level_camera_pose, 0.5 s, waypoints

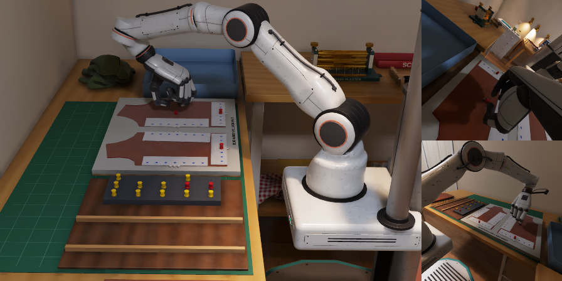R -112 743 1683, 0 100 0, 100 0 1, 9, tips 24 45 154, 25 88 156, 9 62 105, -14 57 94, -30 55 85. Base. Camera 785, 0 46 89, 100 -1 0
R472686671500600500600500501009t500500500i500500500m500500500r500500500l500500500 B500500500

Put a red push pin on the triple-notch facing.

R474689671500600500600500503009
